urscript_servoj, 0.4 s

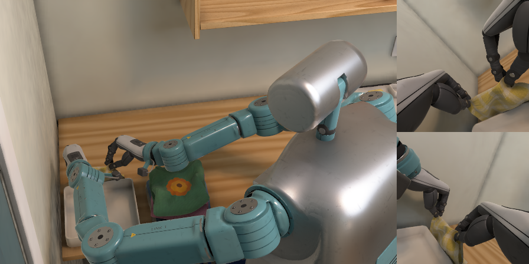R joints 72 -3 -90 66 -4 -58 111, 635 122 108, 50 36 -79, 87 -15 48, 0, tips 16 39 125, 22 52 126, 8 52 125. L joints 71 41 -77 76 34 -21 43, 695 205 108, 45 -17 -88, -82 30 -48, 0, tips 15 -41 124, 22 -50 126, 4 -41 120. Torso joints 331. Base. Camera -355 862 1234, 51 -57 -64, -74 -67 1
servoj([1.2556, -0.0576, -1.5638, 1.1457, -0.0728, -1.0109, 1.9422]) # right
rq_move(255) # right
set_thumb([0.016, 0.039, 0.125]) # right
set_index([0.022, 0.052, 0.126]) # right
set_middle([0.008, 0.052, 0.125]) # right
servoj([1.2320, 0.7079, -1.3425, 1.3231, 0.5854, -0.3607, 0.7500]) # left
rq_move(255) # left
set_thumb([0.015, -0.041, 0.124]) # left
set_index([0.022, -0.050, 0.126]) # left
set_middle([0.004, -0.041, 0.120]) # left
set_torso([0.331])
set_base([0.000, 0.000, 0.0000])

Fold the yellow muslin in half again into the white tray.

servoj([1.2232, -0.1056, -1.5513, 1.1584, 0.0100, -1.0657, 1.9195]) # right
set_thumb([0.020, 0.074, 0.107]) # right
set_index([0.018, 0.027, 0.113]) # right
set_middle([0.005, 0.040, 0.119]) # right
servoj([1.2625, 0.8019, -1.4236, 1.4200, 0.7069, -0.4243, 0.6988]) # left
set_thumb([0.019, -0.072, 0.107]) # left
set_index([0.018, -0.025, 0.113]) # left
set_middle([0.005, -0.039, 0.119]) # left
set_base([0.000, 0.000, 0.0003])
